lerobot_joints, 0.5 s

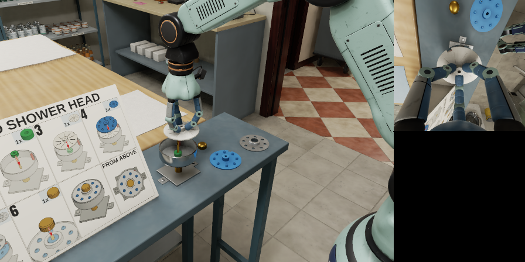R joints 34 24 91 5 59 -155, 428 -292 147, 0 0 -100, -48 88 0, 15, tips 0 -16 146, 14 7 146, -14 8 146. Torso joints 278. Base. Camera 351 447 590, 4 -85 -53, -100 -6 1
{"j1.pos": 34.3, "j2.pos": 24.3, "j3.pos": 90.6, "j4.pos": 5.0, "j5.pos": 58.8, "j6.pos": -155.1, "grip.pos": 11, "thumb_x.pos": 0.0, "thumb_y.pos": -15.5, "thumb_z.pos": 146.0, "index_x.pos": 13.6, "index_y.pos": 7.4, "index_z.pos": 146.1, "middle_x.pos": -14.1, "middle_y.pos": 8.1, "middle_z.pos": 146.4, "t1.pos": 278.0, "forward.pos": 0.0, "left.pos": 0.0, "turn_left.pos": 0.0}

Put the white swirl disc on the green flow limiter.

{"j1.pos": 32.4, "j2.pos": 24.8, "j3.pos": 91.9, "j4.pos": 5.3, "j5.pos": 56.5, "j6.pos": -162.2, "grip.pos": 0, "thumb_x.pos": 0.0, "thumb_y.pos": -5.6, "thumb_z.pos": 141.3, "index_x.pos": 0.1, "index_y.pos": 0.7, "index_z.pos": 138.6, "middle_x.pos": -0.1, "middle_y.pos": 0.0, "middle_z.pos": 138.4, "t1.pos": 278.0, "forward.pos": -0.1, "left.pos": 0.0, "turn_left.pos": 0.0}
